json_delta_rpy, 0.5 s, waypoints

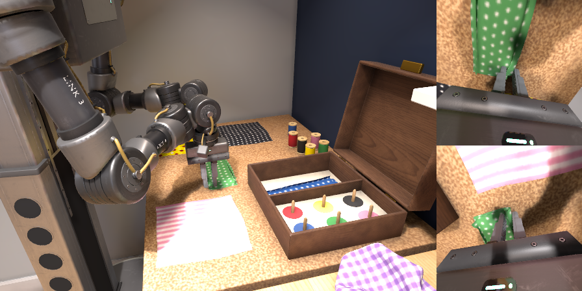R 332 -16 13, 1 -5 -100, -99 -14 0, 15. L 309 146 14, 2 -10 -99, -99 -14 -1, 15. Camera 346 -706 461, 2 90 -44, 100 -5 -6

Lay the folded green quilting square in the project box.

{"right": {"position": {"x": 7.0, "y": 0.6, "z": -3.0}, "rotation": {"roll": -0.3, "pitch": 0.4, "yaw": 0.1}, "grip": 0.05}, "left": {"position": {"x": 8.4, "y": 0.8, "z": -2.0}, "rotation": {"roll": 0.0, "pitch": 0.4, "yaw": 0.0}, "grip": 0.04}}
